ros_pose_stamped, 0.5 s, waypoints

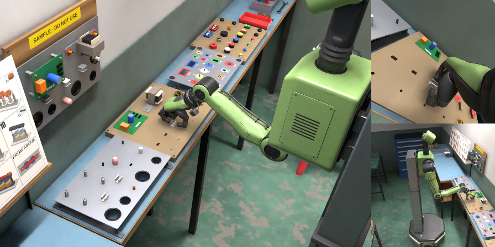R 530 -162 0, 1 -10 -99, 99 13 0, 15, tips 17 25 106, 17 68 108, 6 44 74, -10 40 66. Base. Camera -97 891 1011, 37 -68 -63, -84 -54 8
pose: {position: {x: 0.5305, y: -0.1623, z: 0.0003}, orientation: {x: 0.658, y: 0.751, z: -0.035, w: 0.038}}
gripper: {position: 0.0153}
thumb: {thumb_x: 0.0167, thumb_y: 0.0254, thumb_z: 0.1063}
index: {index_x: 0.0172, index_y: 0.0678, index_z: 0.1080}
middle: {middle_x: 0.0062, middle_y: 0.0437, middle_z: 0.0744}
ring: {ring_x: -0.0099, ring_y: 0.0401, ring_z: 0.0660}
base: {forward: 0.0000, left: 0.0000, turn_left: 0.000}

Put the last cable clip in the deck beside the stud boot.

pose: {position: {x: 0.5304, y: -0.1623, z: 0.0004}, orientation: {x: 0.658, y: 0.751, z: -0.035, w: 0.038}}
gripper: {position: 0.0067}
thumb: {thumb_x: 0.0177, thumb_y: 0.0304, thumb_z: 0.1063}
index: {index_x: 0.0179, index_y: 0.0594, index_z: 0.1081}
middle: {middle_x: 0.0062, middle_y: 0.0431, middle_z: 0.0740}
ring: {ring_x: -0.0099, ring_y: 0.0400, ring_z: 0.0660}
